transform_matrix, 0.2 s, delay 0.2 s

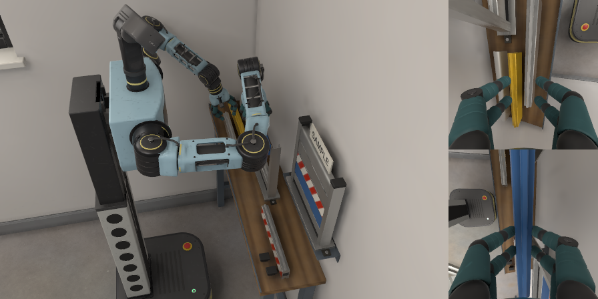R 440 31 346, 17 4 -99, 99 0 17, 19, tips 19 -17 130, 19 17 131, -19 17 131, -19 -17 131. L 387 329 141, 33 0 -95, -95 -1 -33, 37, tips 19 27 131, 19 -27 131, -19 -27 131, -19 27 131. Base. Camera 125 -1087 1309, 12 71 -69, 98 -19 -1
right matrix: -0.003 0.986 0.165 0.440 0.999 -0.005 0.045 0.031 0.045 0.165 -0.985 0.346; gripper: 0.019; thumb: 0.019 -0.017 0.130; index: 0.019 0.017 0.131; middle: -0.019 0.017 0.131; ring: -0.019 -0.017 0.131
left matrix: 0.007 -0.945 0.326 0.387 -1.000 -0.006 0.003 0.329 -0.001 -0.326 -0.945 0.141; gripper: 0.037; thumb: 0.019 0.027 0.131; index: 0.019 -0.027 0.131; middle: -0.019 -0.027 0.131; ring: -0.019 0.027 0.131
base: 0.000 0.000 0.000

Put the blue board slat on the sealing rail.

right matrix: -0.003 0.987 0.163 0.482 0.999 -0.005 0.051 0.075 0.051 0.163 -0.985 0.347; gripper: 0.004; thumb: 0.019 0.006 0.119; index: 0.019 -0.017 0.110; middle: -0.019 -0.017 0.110; ring: -0.019 0.017 0.110
left matrix: 0.007 -0.945 0.326 0.388 -1.000 -0.006 0.003 0.329 -0.001 -0.326 -0.945 0.141; gripper: 0.038; thumb: 0.019 0.026 0.131; index: 0.019 -0.028 0.131; middle: -0.019 -0.026 0.131
